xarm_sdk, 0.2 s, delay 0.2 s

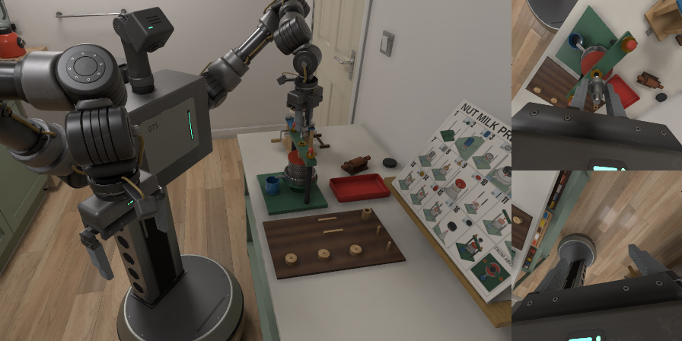R 423 -386 344, 0 0 -100, 0 -100 0, 110. L 412 294 265, 0 0 -100, 31 95 0, 31. Base. Camera 810 -620 768, -44 70 -56, 85 53 -2
right.set_servo_cartesian([422.7, -386.1, 344.1, 180.0, 0.0, 0.0])
right.set_gripper_position(850)
left.set_servo_cartesian([412.2, 293.7, 264.5, 179.9, -0.3, 161.9])
left.set_gripper_position(236)
base.move(0.0, 0.0, 0.0)

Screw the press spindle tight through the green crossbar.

right.set_servo_cartesian([422.9, -386.3, 343.9, 180.0, 0.0, 0.0])
left.set_servo_cartesian([411.8, 292.2, 253.3, 179.9, -0.3, 161.8])
left.set_gripper_position(3)
